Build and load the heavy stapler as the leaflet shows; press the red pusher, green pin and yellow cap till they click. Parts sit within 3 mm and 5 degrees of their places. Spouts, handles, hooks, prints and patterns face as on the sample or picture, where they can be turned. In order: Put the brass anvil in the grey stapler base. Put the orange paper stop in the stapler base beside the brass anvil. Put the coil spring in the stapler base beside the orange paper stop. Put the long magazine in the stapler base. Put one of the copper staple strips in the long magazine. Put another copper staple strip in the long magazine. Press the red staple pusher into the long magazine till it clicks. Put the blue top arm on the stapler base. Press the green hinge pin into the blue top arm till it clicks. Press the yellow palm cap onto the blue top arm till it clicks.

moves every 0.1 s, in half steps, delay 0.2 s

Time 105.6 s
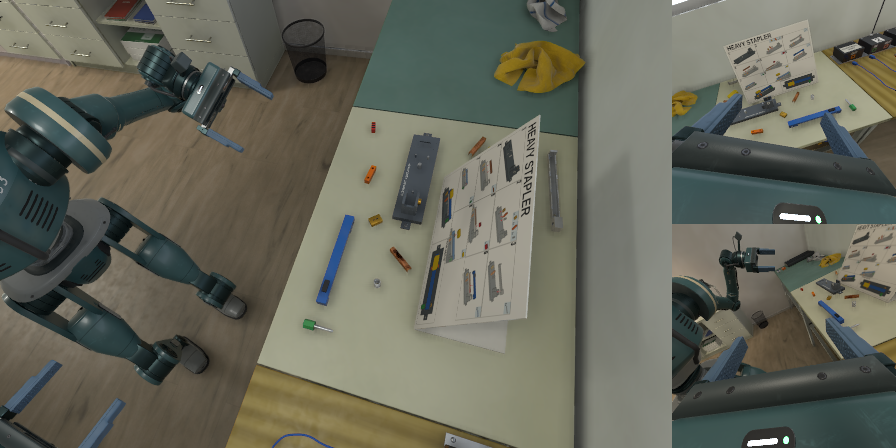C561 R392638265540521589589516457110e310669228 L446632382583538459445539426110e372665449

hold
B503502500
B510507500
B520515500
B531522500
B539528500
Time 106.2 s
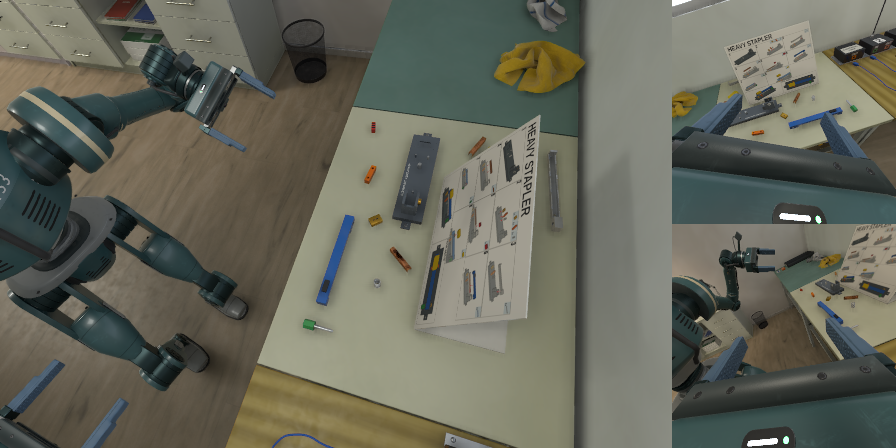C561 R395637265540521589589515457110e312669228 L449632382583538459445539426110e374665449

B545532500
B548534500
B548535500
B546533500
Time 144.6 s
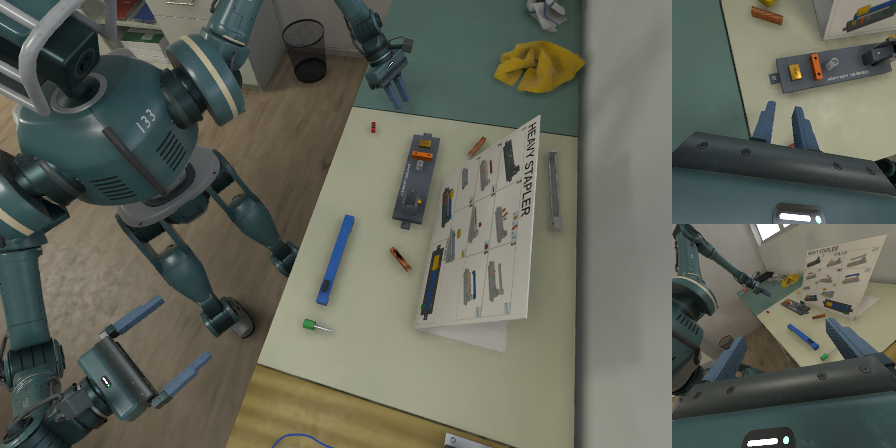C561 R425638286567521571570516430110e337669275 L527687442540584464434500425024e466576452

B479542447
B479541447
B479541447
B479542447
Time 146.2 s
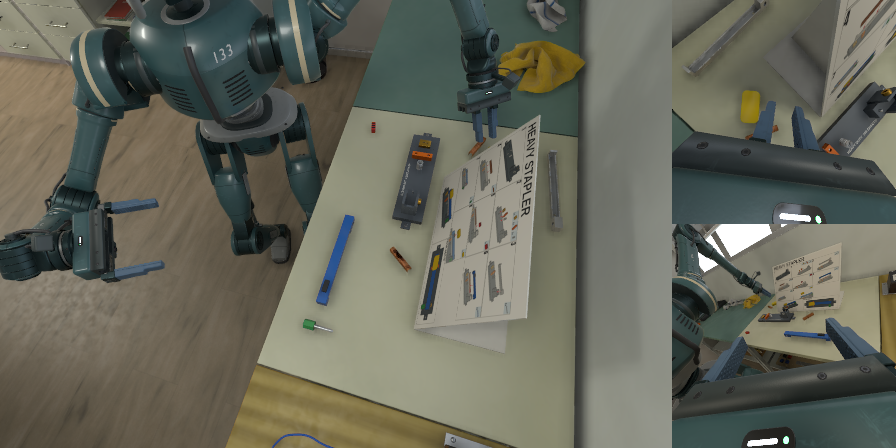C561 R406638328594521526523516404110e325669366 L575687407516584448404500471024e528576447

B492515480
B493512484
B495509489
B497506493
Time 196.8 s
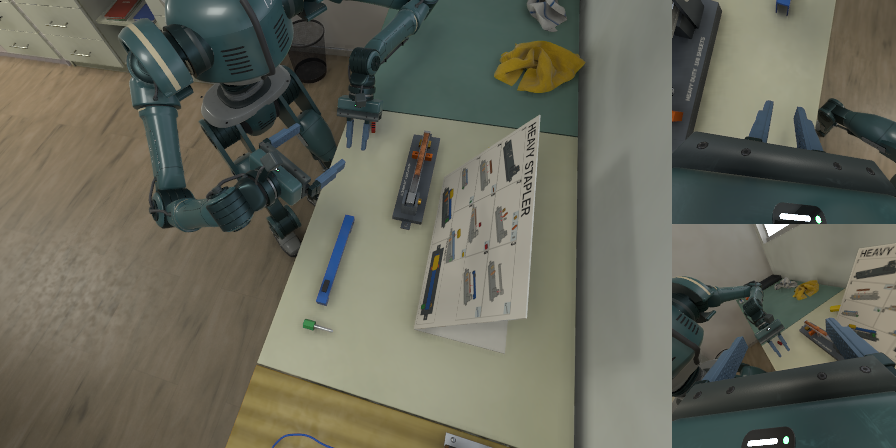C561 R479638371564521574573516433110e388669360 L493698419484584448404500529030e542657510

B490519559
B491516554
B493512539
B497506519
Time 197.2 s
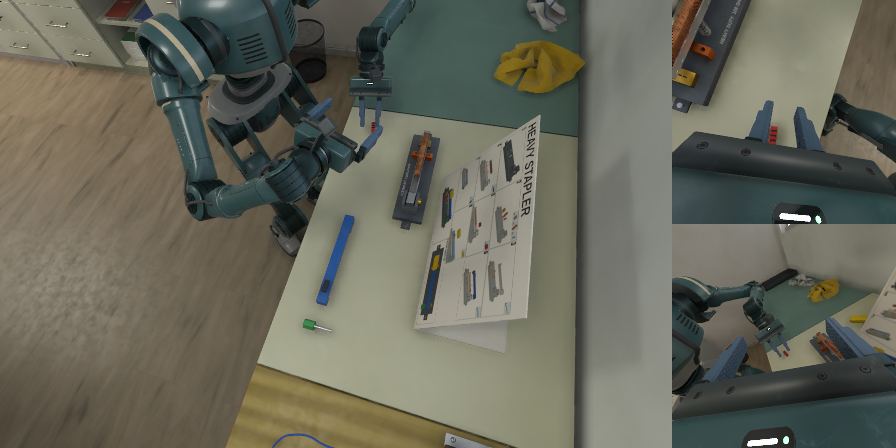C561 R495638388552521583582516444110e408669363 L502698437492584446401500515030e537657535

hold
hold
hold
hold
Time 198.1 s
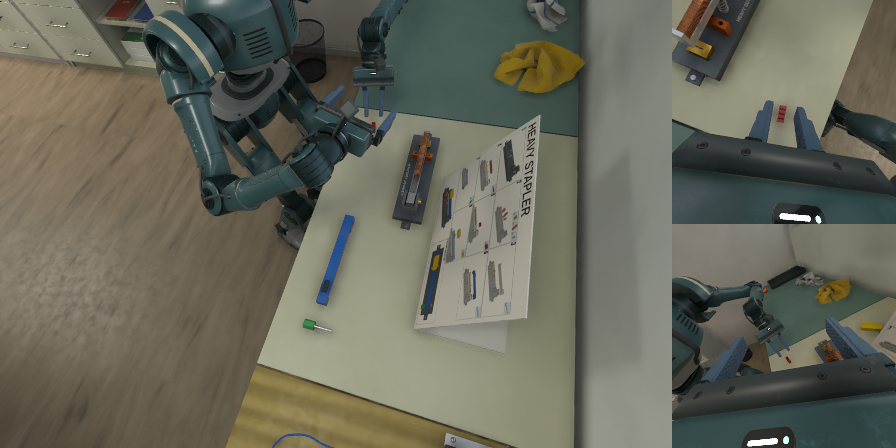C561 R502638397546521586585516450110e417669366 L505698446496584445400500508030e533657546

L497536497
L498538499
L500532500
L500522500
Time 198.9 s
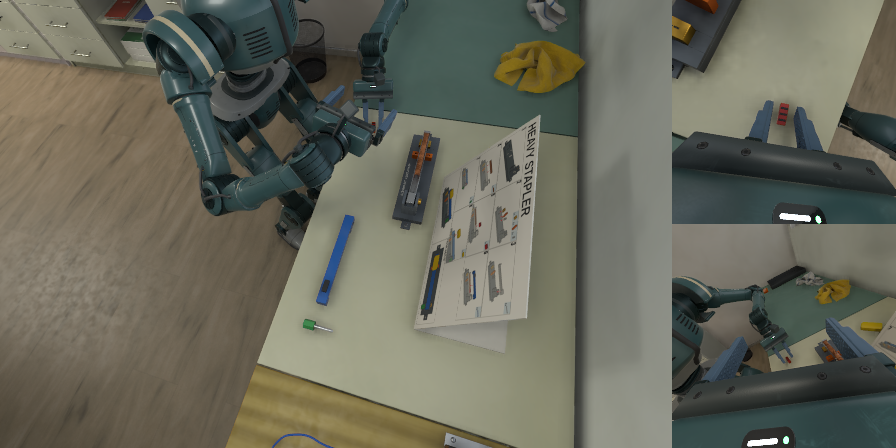C561 R502638397546521586585516450110e417669366 L505709445495584446400500508030e531661546

L502500501500500500470
hold
L500500500
hold
hold
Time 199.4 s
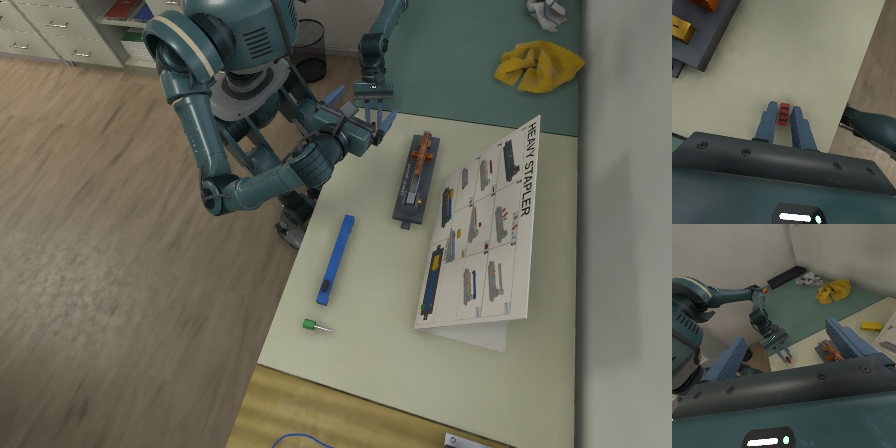C561 R502638397546521586585516450110e417669366 L505709445495584446400500508016e531661546

hold
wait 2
L500488500
L501472498
L505450487
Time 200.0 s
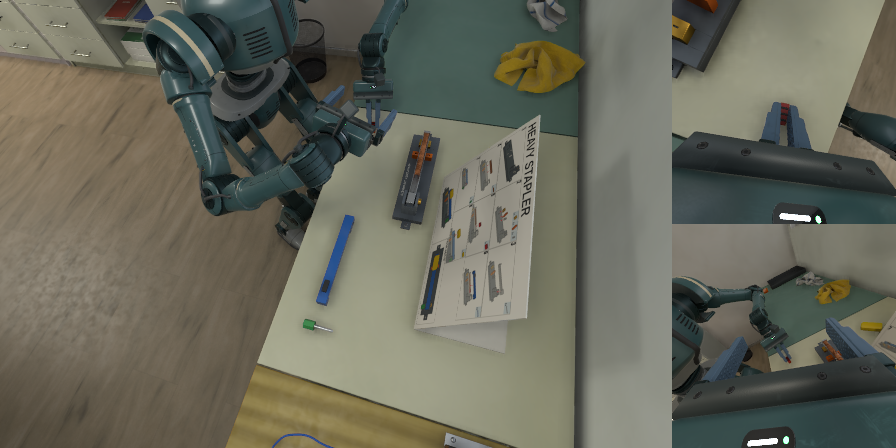C561 R502638397546521586585516450110e417669366 L505709445495584446400500508011e531661546

L511434474500502500500
L520426452500506500500
L527432433500508500500
L532444418500508500500e526482416
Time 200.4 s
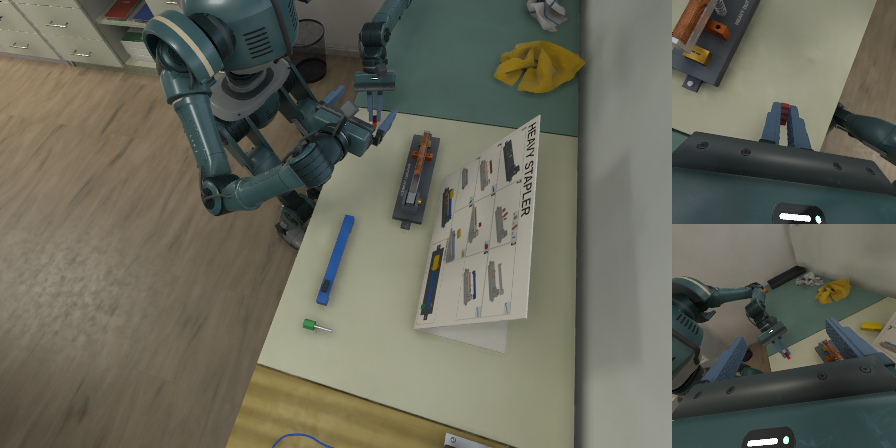C561 R502638397546521586585516450110e417669366 L506698442495584446400500509011e534659543

L536458409500508500500e521484413
L537472405498510499500e512488412
L540482404498510499500
L540492402498510499500
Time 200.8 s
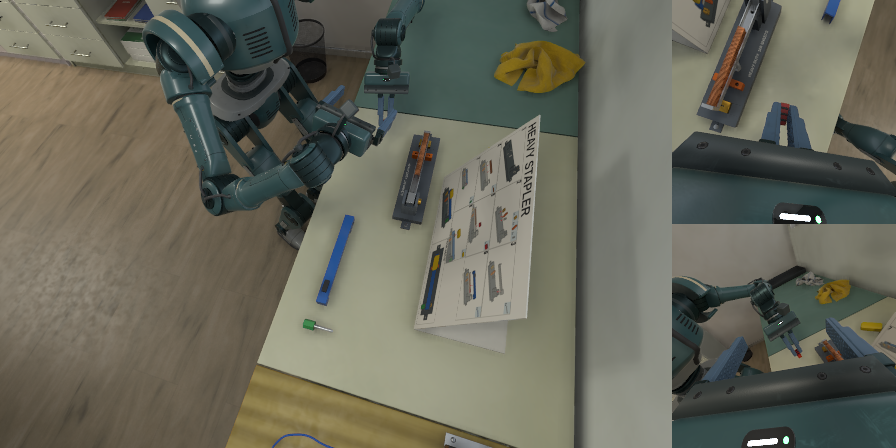C561 R502638397546521586585516450110e417669366 L513687424491584447401500516011e539655526

L541498400498510499500
L540508402498510499500
L539516406498510499500
L534528417498508499500
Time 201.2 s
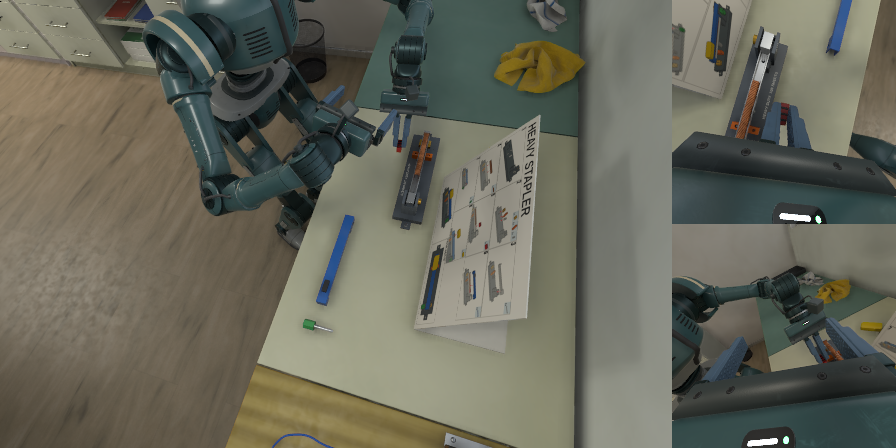C561 R502638397546521586585516450110e417669366 L521686404487584447403500524011e539654508

L529534430498506499500
L521534455498504499500
L512530477
L505520493
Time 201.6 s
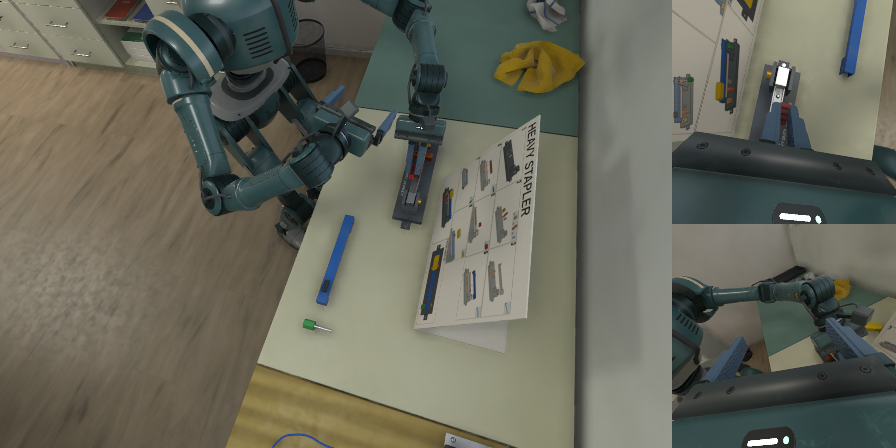C561 R502638397546521586585516450110e417669366 L527691387483583448404499529011e534653492

hold
hold
L501502503
L503504503502500501500
L502504505
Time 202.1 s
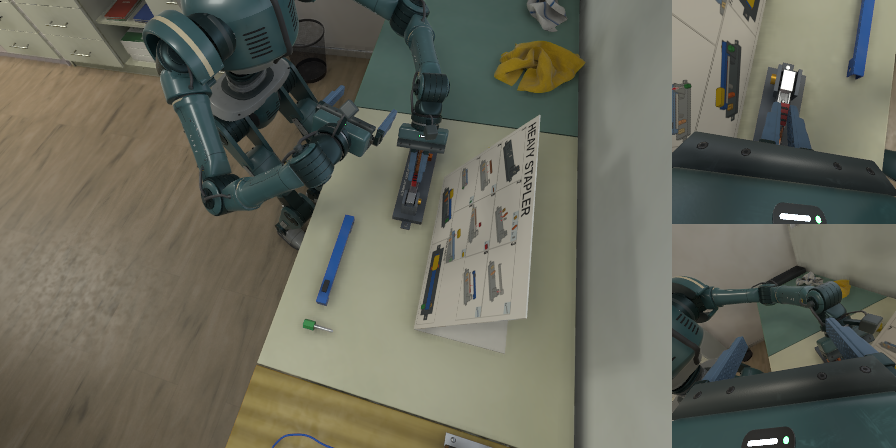C561 R502638397546521586585516450110e417669366 L528694385484583447404500530011e532654489

L502506505
L503508508
L502510505
L499510502
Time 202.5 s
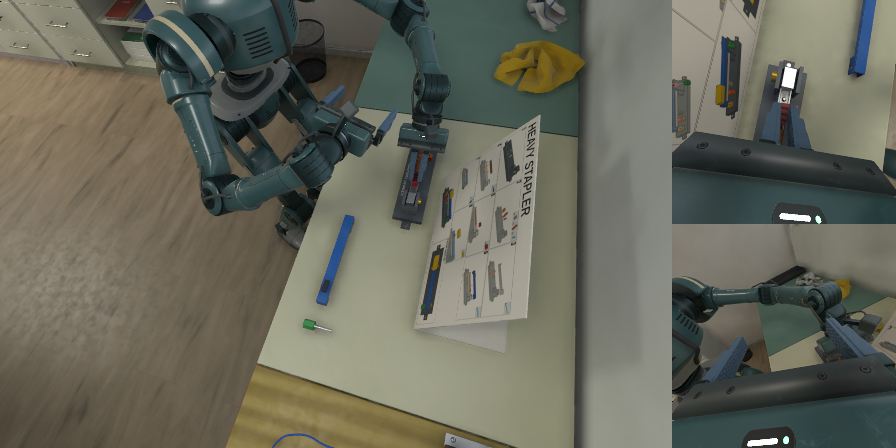C561 R502638397546521586585516450110e417669366 L529695386483584448404499530011e532655489

L499510502
L499508502501498498500
L501510503503498499500
L500510500
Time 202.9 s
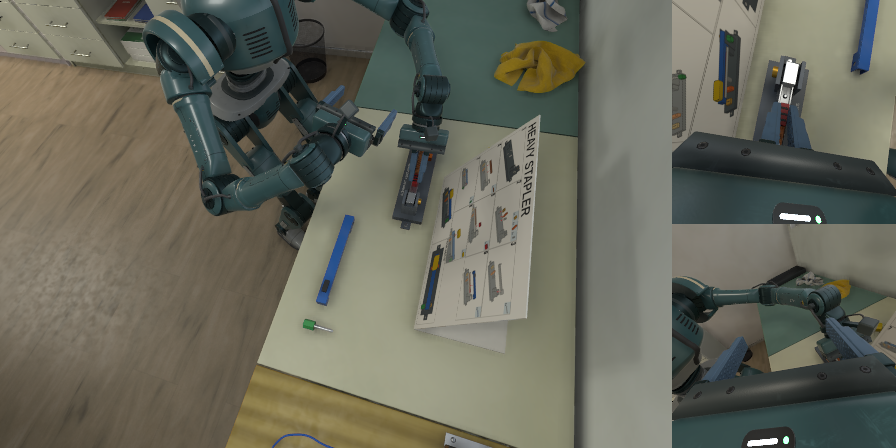C561 R502638397546521586585516450110e417669366 L529697387483584448404499530011e532656490

L502514501
L499516502503500499500
hold
hold
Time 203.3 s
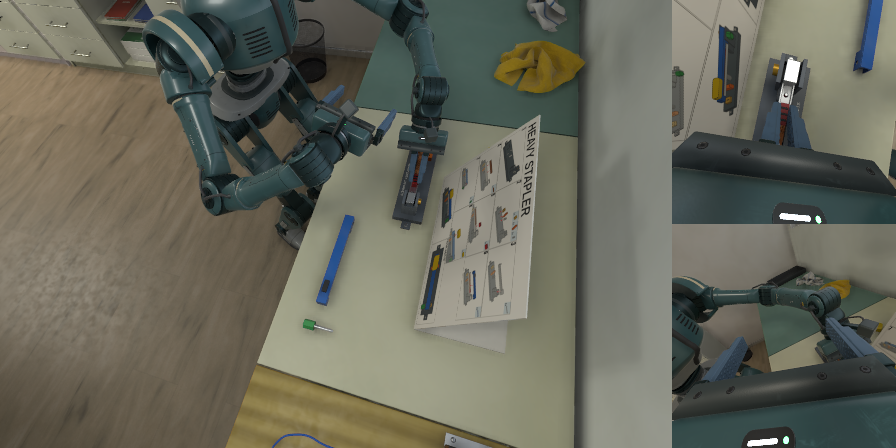C561 R501638397546521586585515450110e417669366 L529698387484584448404500529011e532656490

L500508500502500501500
L500504500500500500510
L500502500
hold
L500498500
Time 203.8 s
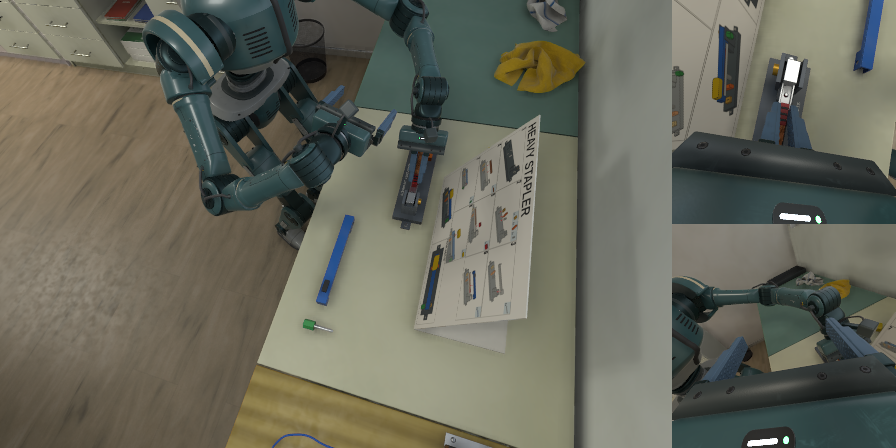C561 R502638397546521586585516450110e417669366 L529699387484584448404500529015e532656490

hold
hold
R499504491499506502460 L500486500
R496508479498514504460 L500470500500498500533
R492516462497528507460 L502446505500494500500
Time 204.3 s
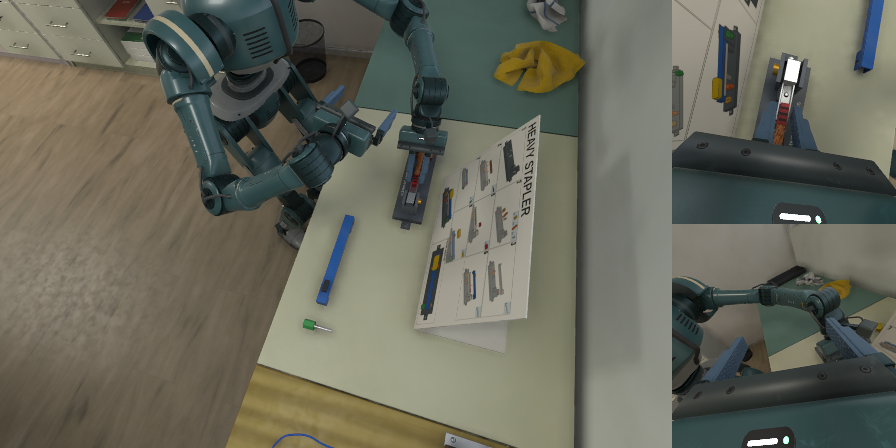C561 R502638397546521586585516450110e417669366 L529698387485584448404500529021e532656490

R489522448495538511460 L506428511500486500500
R487528436496546516460 L513412525497472501500
R485532431496550520461 L520410541496460500500
R485536436495552522500 L528418557496452500500
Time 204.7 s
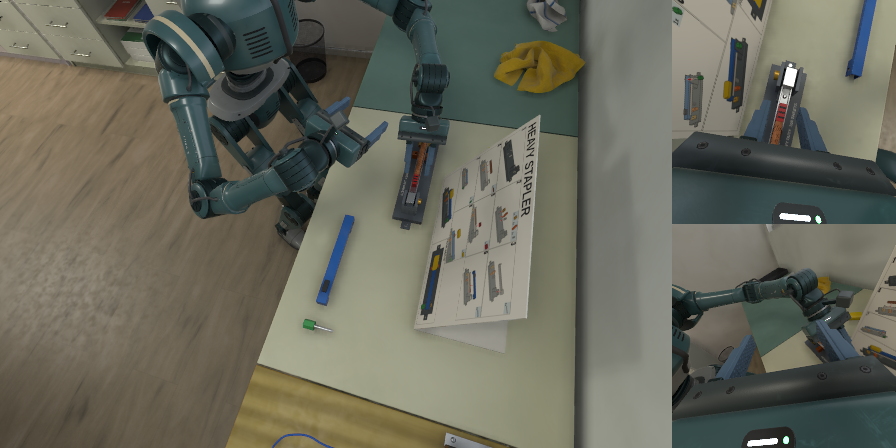C561 R500641390560525576574519435081e408670365 L530688388487584447403500524042e534652491

R487536438495552524500 L532428565496446500500
R485538442496552526500 L535440573495444502500
R485538446496550526500e452474491 L535450577496444500500
R485540448495550528500e463474491 L538454585496444500500
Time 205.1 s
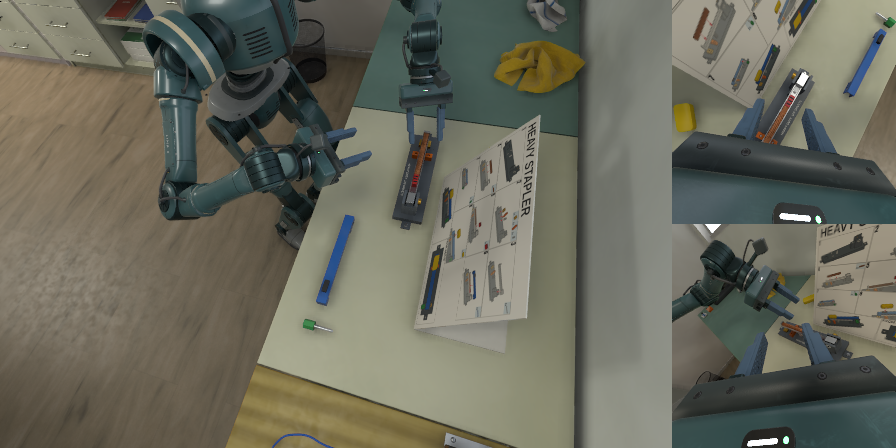C561 R497647378577536552546524415049e392667362 L534673397503582444400501496054e540645502

R485540453495550528500e475474492 L539458590494446498500
R483538456495550528500 L536466586496454498500
R483540458495550528500 L531472578498466499500
R482540460496552526500 L524482557500480500500
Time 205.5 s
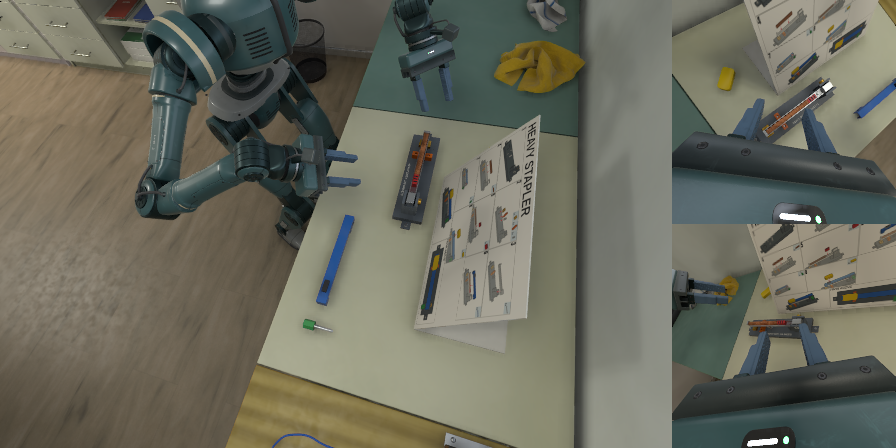C561 R494656365581555517503526404042e383661360 L543661416529580447412500453054e543642515

R483540463496552526500 L516490539500490500500
R482538465496552526500 L508496518
R481538466495554524500
R481538468495554522500
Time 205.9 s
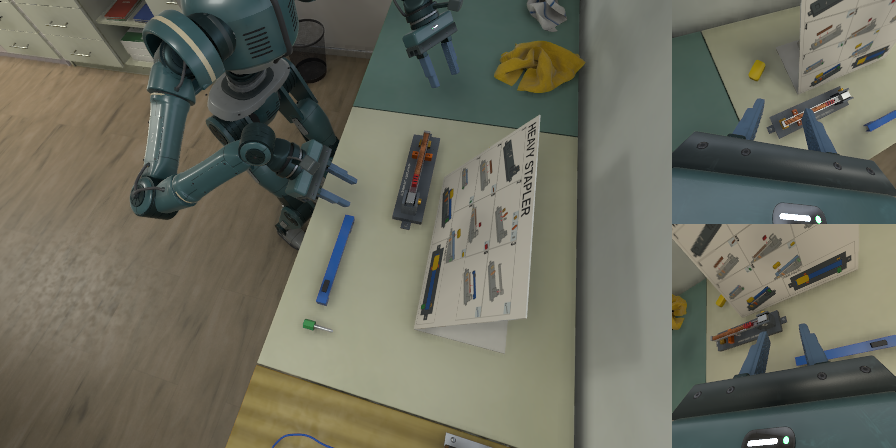C561 R490663358572568491468521408042e384659359 L548656428538579451421500439054e543640524

R479540472496556520500
R478540474497556518500 L500500500
R479542476498556516500e544510503
R481542477499556513500e538496498
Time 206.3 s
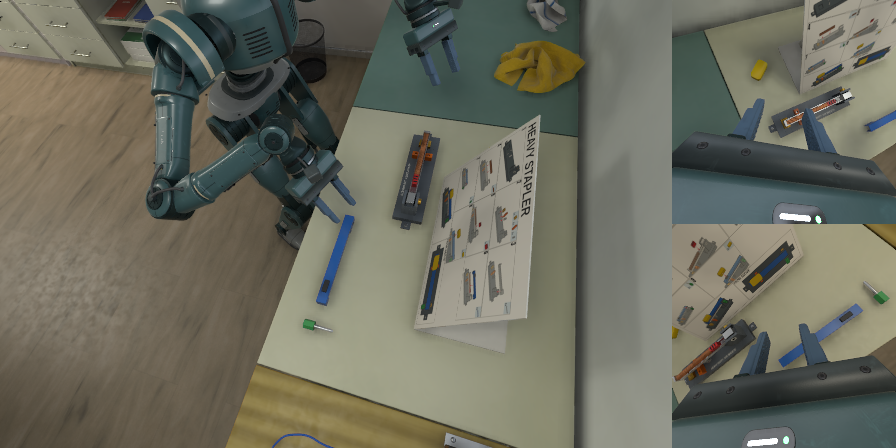C561 R486671351551578464433510426042e393661359 L548656430538579452422500438054e543640525

R481542479498556510500e535486495
R481544479499556508500e533484494
R482546482500556504500e532486496
R483548482501558503500e531488498
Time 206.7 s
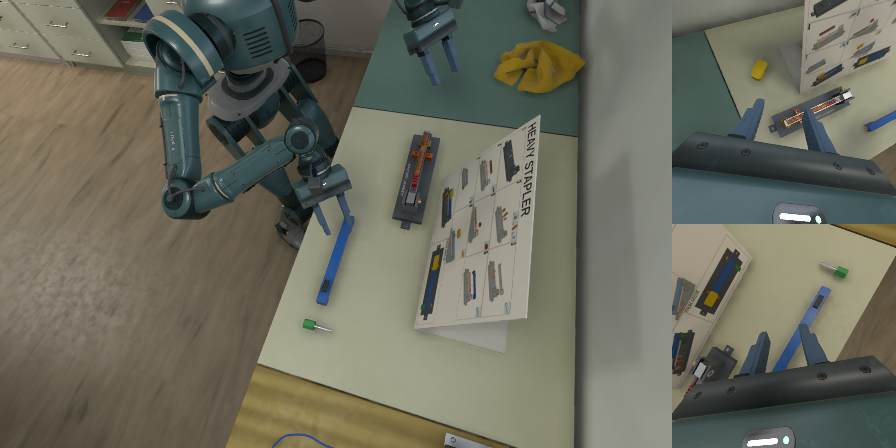C561 R481681345521582446407500464042e401661359 L548656430538579452422500438054e543639525

R485550485502558501500e530490500
R487550488503554497500e526492500
R489546489502546494500e520492499
R492536492502532496500e513492499
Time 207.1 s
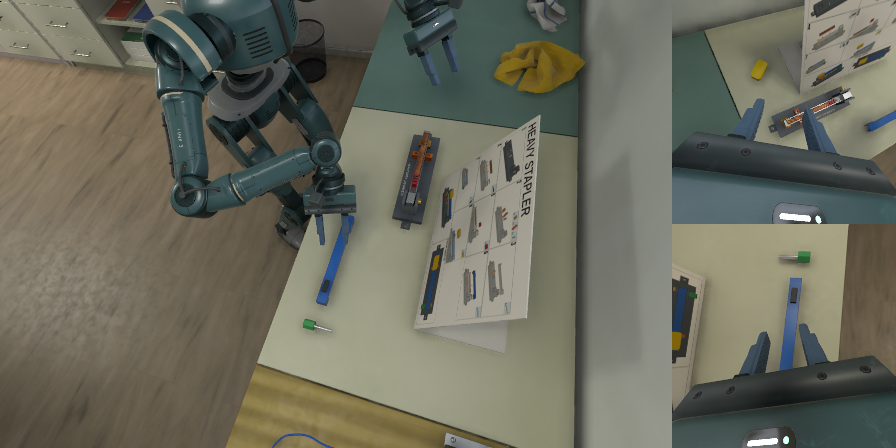C561 R478691342495582443400498505042e408658358 L548656430538579452422500438054e543639525

R495526496501520498500e509494499
hold
R500504500
hold
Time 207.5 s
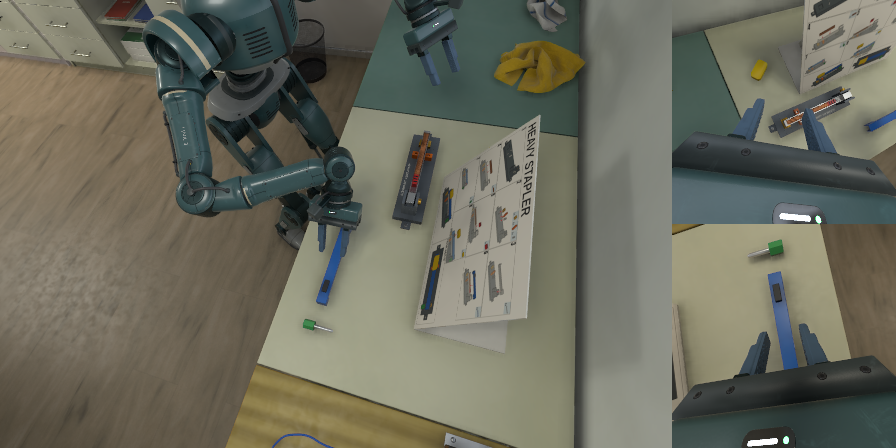C561 R476699340483583447405500530042e411657358 L548656430538579452422500438054e543639525

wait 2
R501508498502500501500
R502516496e503494497
R503526497e504488495
R503532497500498500500e502490496
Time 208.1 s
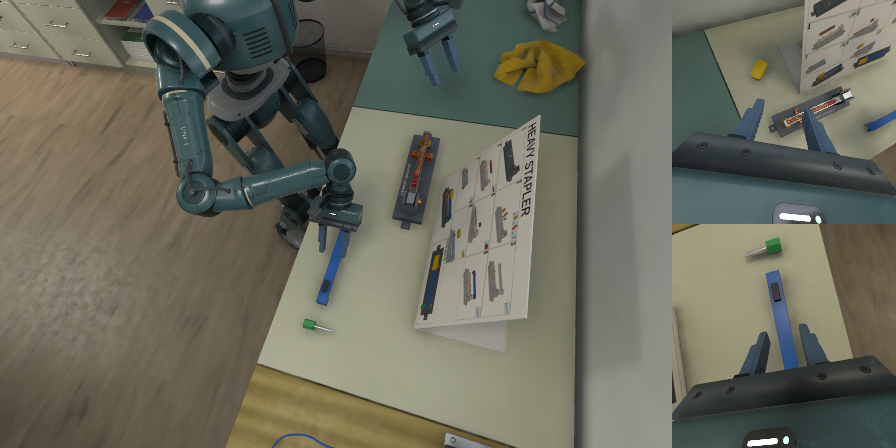C561 R476700340483583447405500531042e411657358 L548656430538579452422500438054e543639525

R501534498e503494499
R501530498e503496499
R500522500
R500516500500500500500
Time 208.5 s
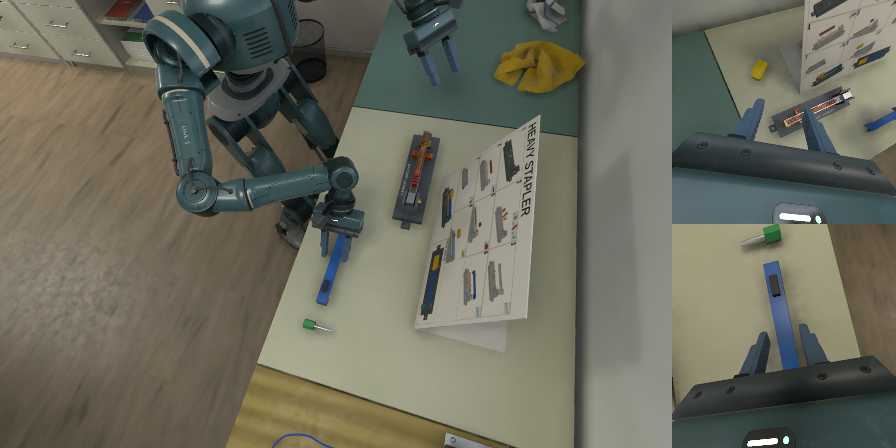C561 R477706339483583448405499530042e412655357 L548656430538579452422500438054e543639525

hold
R500504500
hold
R500500500500500500470
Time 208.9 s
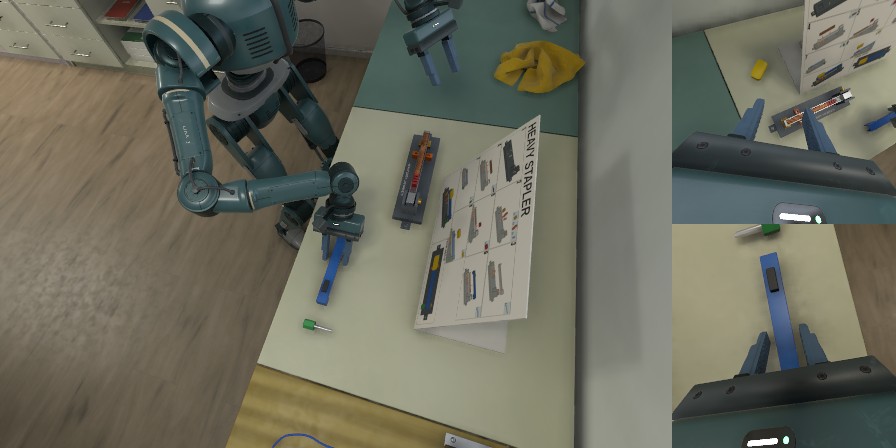C561 R476710339483583447405499530042e412655358 L548656430538579452422500438054e543640525

hold
hold
hold
hold
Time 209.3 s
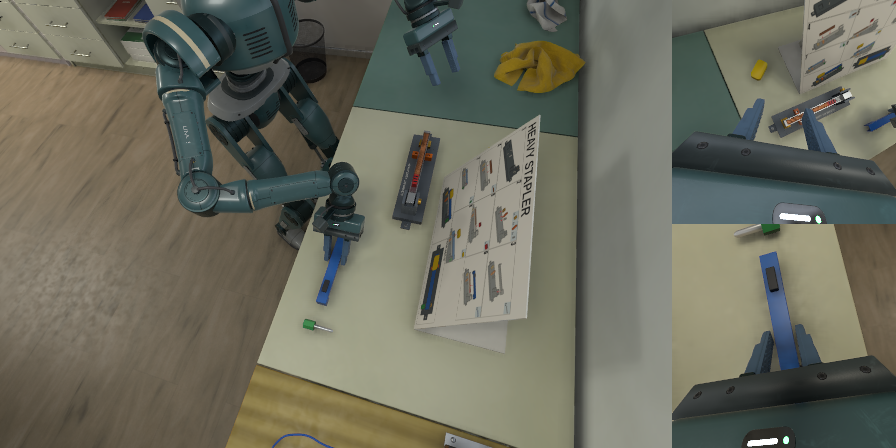C561 R476710339483583447405499530028e412655358 L548656430538579452422500438054e543640525

hold
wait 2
R502486501500498500500e500484494
R505470504500492500500e500470489
R513456510499476502500e495466487
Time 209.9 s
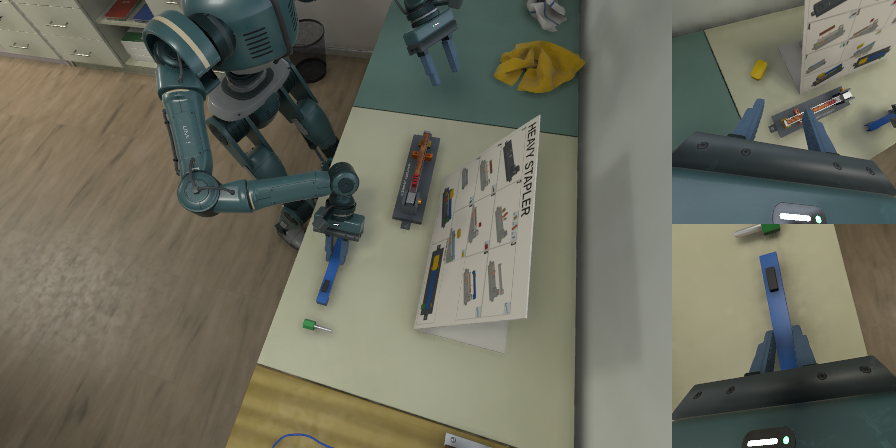C561 R476710339483583447405499530025e412655358 L548656430538579452422500438054e543640525

R521452517500462504500
R529454525500450504500
R533458529500446504500
R536468532498442504500
